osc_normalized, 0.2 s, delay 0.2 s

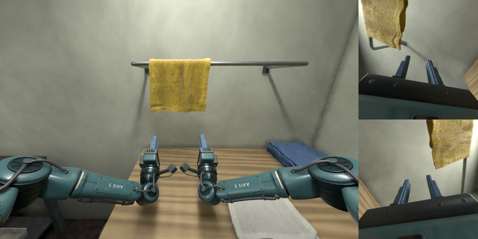R 651 -97 1041, 91 1 42, -42 -1 91, 41. L 653 106 1034, 90 0 43, 43 0 -90, 40. Base. Head 0 18. Camera 122 0 1311, 95 0 -31, 0 -100 0

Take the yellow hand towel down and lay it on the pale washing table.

[0.069, 0.002, 0.090, 0.012, -0.176, 0.001, 0.26, 0.072, 0.000, 0.092, 0.000, -0.176, -0.002, 0.26, 0.000, 0.000, 0.000, 0.000, 0.000]
